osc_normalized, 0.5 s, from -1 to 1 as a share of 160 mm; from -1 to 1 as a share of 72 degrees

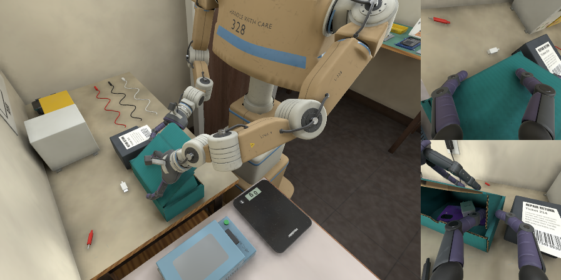R 469 -80 87, 93 22 -29, 23 -97 0, 16, tips 0 -16 146, 0 16 146. L 566 19 89, 37 -59 -72, -55 -76 34, 92, tips 0 55 146, 0 -53 147. Base. Camera 720 442 674, -49 -50 -71, -72 70 0

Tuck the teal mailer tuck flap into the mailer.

[-0.303, 0.030, 0.057, -0.085, -0.044, 0.057, 0.64, 0.000, -0.017, 0.000, 0.000, 0.019, 0.000, -0.002, 0.001, 0.001, 0.000, 0.000, 0.000, -0.49, 0.000, 0.000, 0.000, 0.000, 0.000, 0.000, 0.000, 0.000, 0.000]
